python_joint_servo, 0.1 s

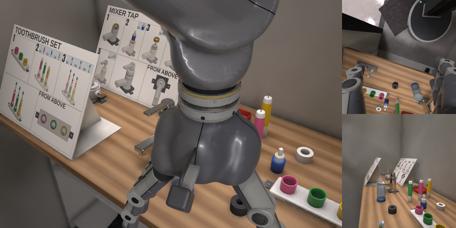R joints 100 21 47 114 -36 62 -150, 295 -409 264, 0 0 -100, 0 100 0, 152, tips 0 -92 176, 30 90 178, 0 90 178, -30 90 178. Torso joints 863. Base. Camera 29 -482 616, 76 33 -56, 38 -93 -2
arm.servo_j([1.744, 0.375, 0.816, 1.986, -0.633, 1.078, -2.613])
arm.gripper.move(0.152)
arm.move_thumb(0.000, -0.092, 0.176)
arm.move_index(0.030, 0.090, 0.178)
arm.move_middle(0.000, 0.090, 0.178)
arm.move_ring(-0.030, 0.090, 0.178)
torso.move(0.863)
base.move(0.000, 0.000, 0.000)

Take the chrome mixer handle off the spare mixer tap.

pass
